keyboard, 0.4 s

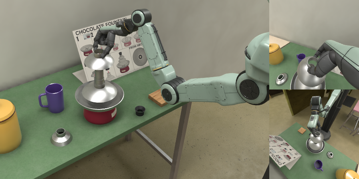R -126 746 1275, -39 88 -26, -65 -6 75, 25, tips 22 26 149, 19 86 150, 8 55 76, -14 52 68. Camera 1128, 3 60 80, 100 -5 0

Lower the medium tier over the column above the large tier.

> f8 k1 x15 index 0 2 0
